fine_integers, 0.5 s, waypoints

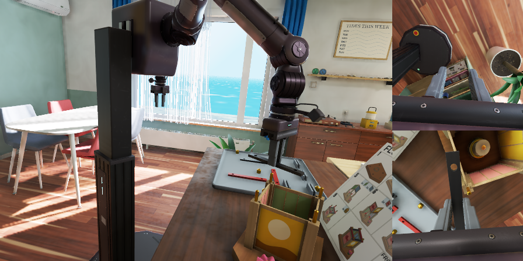R 45 -644 204, 0 0 -100, -100 6 0, 17. L 298 236 217, 0 0 -100, 100 1 0, 36. Base. Camera -528 -886 422, 70 67 -25, 70 -71 7
4472,-64446,20361,21550,-22847,17,1691,29806,23553,21746,22104,22276,44,3622,0,0,0

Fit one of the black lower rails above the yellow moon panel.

-6395,-72257,20473,23950,-20193,35,841,29834,23494,21735,22108,22276,26,3622,-3,14,2
